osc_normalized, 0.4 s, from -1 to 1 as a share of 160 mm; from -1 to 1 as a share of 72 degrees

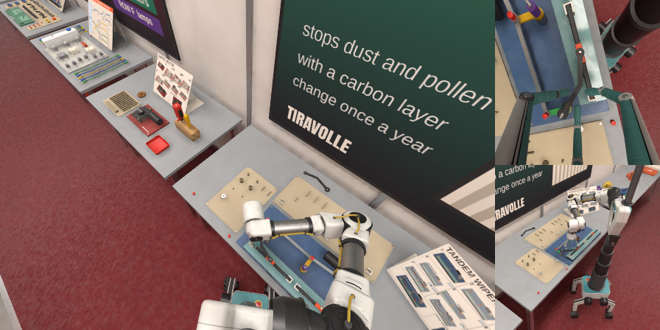R 344 -14 102, -4 -14 -99, -15 98 -13, 35, tips 0 -24 200, 21 12 199, -20 12 200. Base. Camera 47 4 1179, 55 7 -83, 13 -99 0

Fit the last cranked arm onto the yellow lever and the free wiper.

[-0.003, -0.014, 0.002, 0.002, -0.001, 0.000, 0.59, 0.000, 0.000, 0.000, 0.000, 0.000, 0.000, 0.000, 0.000, 0.000, 0.049, 0.032, 0.014]
